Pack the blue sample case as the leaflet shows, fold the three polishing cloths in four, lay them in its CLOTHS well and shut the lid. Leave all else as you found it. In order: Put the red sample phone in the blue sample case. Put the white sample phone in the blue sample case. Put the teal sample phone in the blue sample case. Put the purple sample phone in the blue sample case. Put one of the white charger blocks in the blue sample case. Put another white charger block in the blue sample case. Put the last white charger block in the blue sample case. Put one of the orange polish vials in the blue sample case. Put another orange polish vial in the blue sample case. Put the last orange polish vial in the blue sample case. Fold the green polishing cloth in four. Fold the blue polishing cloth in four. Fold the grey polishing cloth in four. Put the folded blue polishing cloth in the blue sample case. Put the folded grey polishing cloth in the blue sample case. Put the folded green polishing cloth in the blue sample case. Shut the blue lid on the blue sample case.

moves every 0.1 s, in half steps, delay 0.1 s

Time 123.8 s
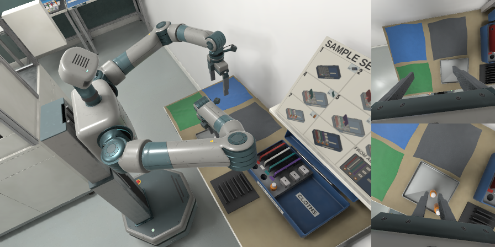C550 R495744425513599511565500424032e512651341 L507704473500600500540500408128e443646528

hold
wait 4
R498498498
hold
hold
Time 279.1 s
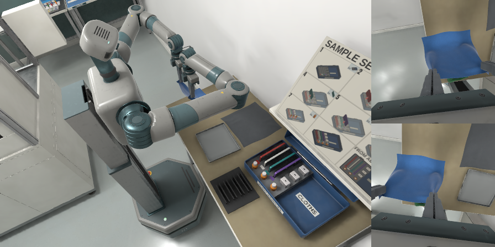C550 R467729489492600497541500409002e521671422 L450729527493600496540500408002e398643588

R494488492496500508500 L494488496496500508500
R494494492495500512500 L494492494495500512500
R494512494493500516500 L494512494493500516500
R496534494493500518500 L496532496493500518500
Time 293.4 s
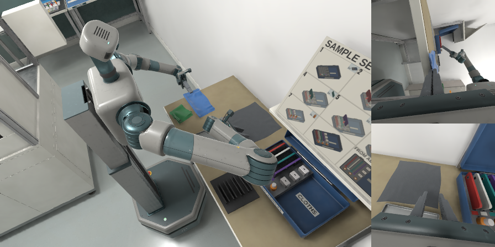C550 R534749426561574527541500409038e526669335 L462767536540510409504400491002e370710572

L498482498522500509500e471470515
L498480498525500511500e469466516
L500480498527500511500
L500480498527500511500
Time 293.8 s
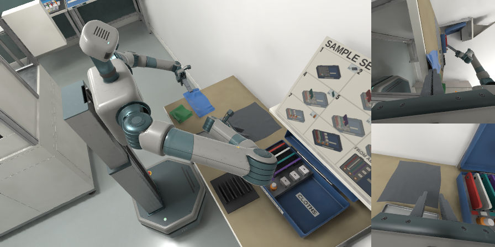C550 R534749425561574527541500409038e526669335 L461764536539523411509403479002e366706574

L500484498527498511500
L500490496527498511500
L500494494527500511500
L500496494527500511500
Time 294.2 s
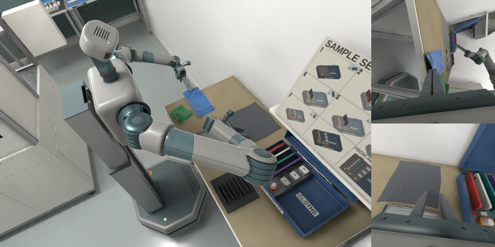C550 R534749425561574527541500409038e526669335 L462762536538540416516408464002e362698578

L500498494527500511500
L502496494527500511500
L500498494527500511500
L500496494527500511500
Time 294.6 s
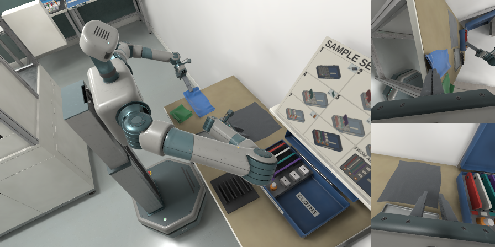C550 R534749425561574527541500409038e526669335 L462762535534555424522417450002e361691581

L500496496527500511500
L500496496527500511500
L500496494527500511500
L500496494527500511500
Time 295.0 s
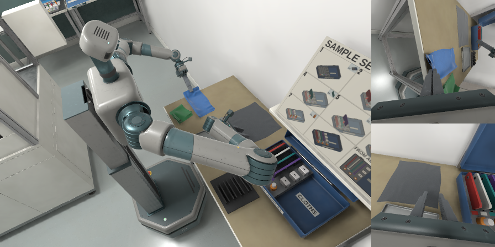C550 R534749425561574527541500409038e526669335 L462762534529569434528428437002e362686583

L500496496527500513500
L500494496527500513500
L500494496529500512500
L500494496529500512500
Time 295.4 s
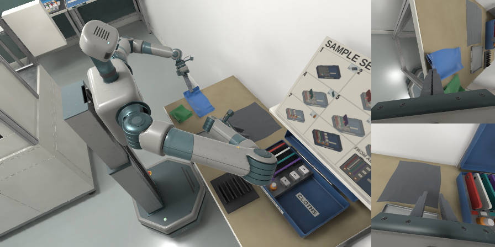C550 R534749425561574527541500409038e526669335 L463762534524581446533441426002e365684584

L500494498527500511500
L498494498527500511500
L498494498527500511500
L500496496527500511500
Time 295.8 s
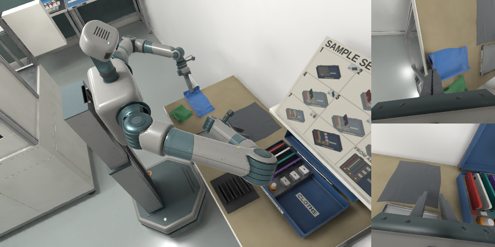C550 R534749425561574527541500409038e526669335 L463761534518590460537457418002e370684584

L500498496527500513500
L500500496527500513500
L500502496527500511500
L500502494527500511500e560516493
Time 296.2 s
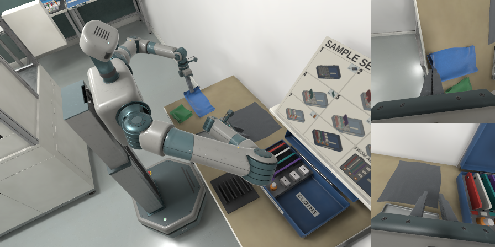C550 R534749425561574527541500409038e526669335 L463761533511596475539473412002e377687584

L500502496529500512500
L500500496529500512500
L500500496529500514500
L500500496527500513500e573512486
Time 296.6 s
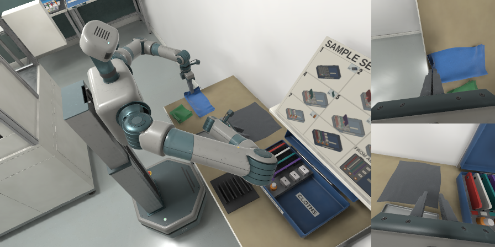C550 R534749425561574527541500409038e526669335 L463762532504600492540491409002e387689583

L500500496527500511500
L502498496527500511500
L500498494527500511500
L500498494527500513500
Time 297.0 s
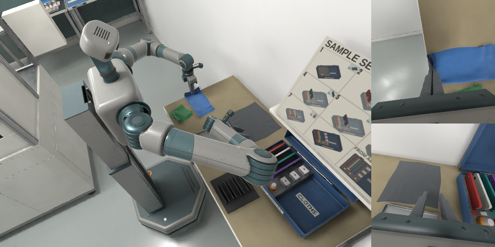C550 R534749425561574527541500409038e526669335 L463762532497600508541509409002e398692580

L500500496529500512500e575506476
L500498496529500512500e581492478
L500498496529500512500e583482478
L500496496527500513500e583478476
